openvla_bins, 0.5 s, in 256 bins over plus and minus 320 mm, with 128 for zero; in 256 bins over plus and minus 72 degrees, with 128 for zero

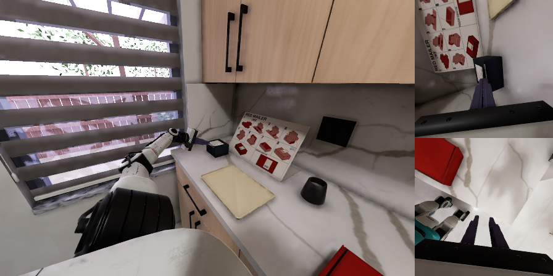R 419 359 -93, 0 92 38, 76 25 -60, 30. L -1 33 905, 74 18 65, -36 92 15, 0. Base. Head 70 22. Camera 1384, 0 -93 -38

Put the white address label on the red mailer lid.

128 128 128 128 128 128 60 120 99 109 128 128 128 0 128 128 128 128 128
